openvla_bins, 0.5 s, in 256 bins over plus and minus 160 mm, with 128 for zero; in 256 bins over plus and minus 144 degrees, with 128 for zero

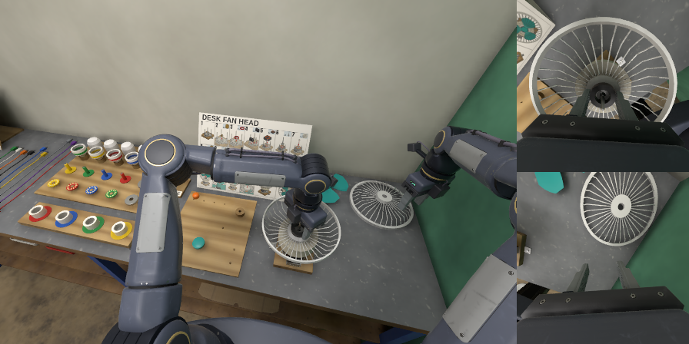R 450 91 667, 0 70 71, 95 -23 22, 52. L 118 160 648, 0 70 71, 52 61 -60, 47. Base. Camera 712, 0 -70 -71

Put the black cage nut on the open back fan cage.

128 128 128 128 128 128 121 128 128 128 128 165 166 86 128 128 128
